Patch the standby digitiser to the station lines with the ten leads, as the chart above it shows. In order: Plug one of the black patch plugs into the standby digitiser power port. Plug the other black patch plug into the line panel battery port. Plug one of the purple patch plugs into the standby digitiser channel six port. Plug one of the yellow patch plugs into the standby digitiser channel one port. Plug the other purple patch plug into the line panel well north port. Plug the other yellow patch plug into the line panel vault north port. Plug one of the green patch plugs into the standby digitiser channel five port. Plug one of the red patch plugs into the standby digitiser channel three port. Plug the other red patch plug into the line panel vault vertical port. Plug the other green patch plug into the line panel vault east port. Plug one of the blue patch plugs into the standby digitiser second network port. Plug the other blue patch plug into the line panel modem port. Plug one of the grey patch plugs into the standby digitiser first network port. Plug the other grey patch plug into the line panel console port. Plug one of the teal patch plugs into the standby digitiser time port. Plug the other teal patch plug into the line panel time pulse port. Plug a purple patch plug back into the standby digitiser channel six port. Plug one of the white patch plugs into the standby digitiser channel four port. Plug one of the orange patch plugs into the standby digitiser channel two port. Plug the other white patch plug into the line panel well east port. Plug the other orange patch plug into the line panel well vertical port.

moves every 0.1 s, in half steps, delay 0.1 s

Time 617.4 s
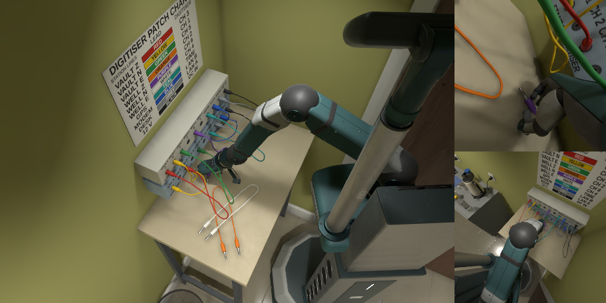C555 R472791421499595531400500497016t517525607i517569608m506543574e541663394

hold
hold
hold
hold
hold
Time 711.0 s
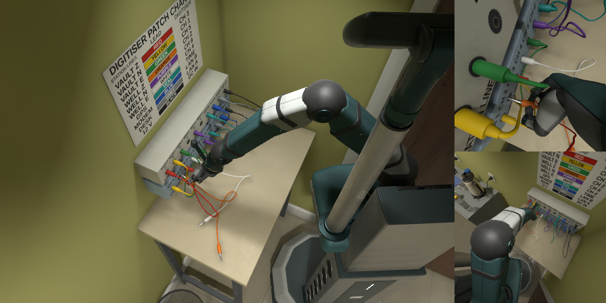C555 R457757391423555468533577555001t516535606i519556608m506545563e551644378

R490498508
R492500506
R495498505
R495498505
hold
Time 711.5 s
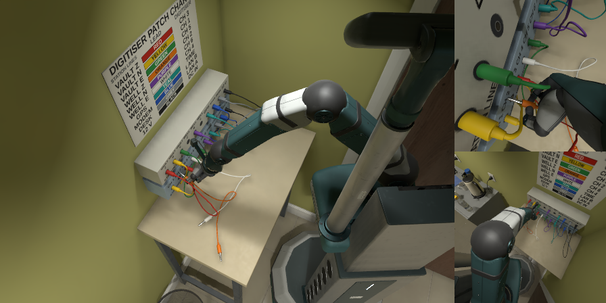C555 R456757391422554469533578554001t515535606i519557608m506545563e551645378

hold
R502496499
R508498494
R508508494
R503518497
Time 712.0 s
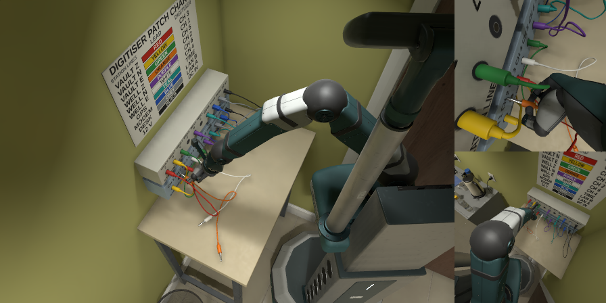C555 R457757391422554469532578554001t516535606i519556608m506545563e551644378

R499522496
R497520495
R496512499
R493506504
R492502506
